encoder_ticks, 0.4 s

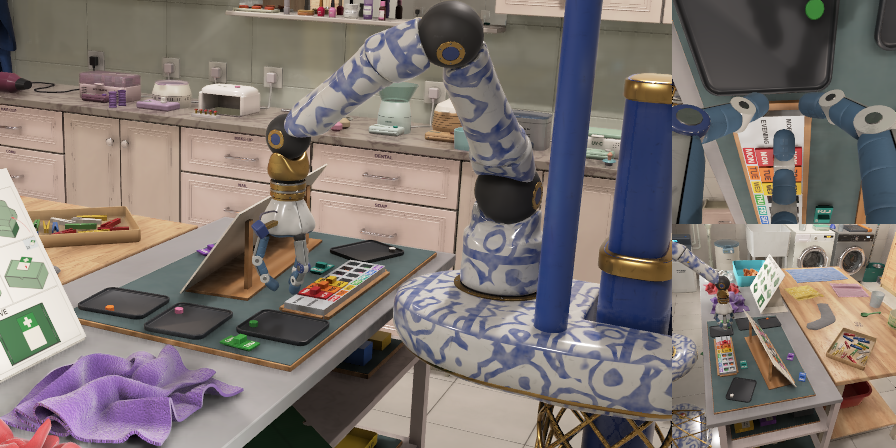R joints -83 35 -67 122 42 52 24, 383 180 77, -2 -1 -100, 84 -54 -1, 27, tips 0 -22 146, 19 11 146, -18 11 147. Torso joints 484. Base. Camera -315 1576 608, 39 -88 -26, -91 -41 4
1102,2449,1288,3438,2528,2640,2319,27,0,-22,146,19,11,146,-18,11,147,484,0,0,2048

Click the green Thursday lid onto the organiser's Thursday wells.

1068,2536,1337,3288,2569,2713,2466,28,0,-22,147,19,11,146,-19,11,147,483,0,0,2048
